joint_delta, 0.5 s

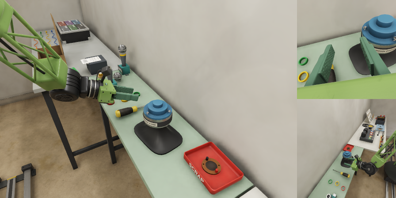R joints -12 48 98 -103 57 -42, 1027 4 143, 62 -70 -36, -72 -69 11, 56. Torso joints 578. Base. Camera 504 -286 530, 75 33 -57, 39 -92 -2

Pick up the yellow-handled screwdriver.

R458600505322668719500 B500500500
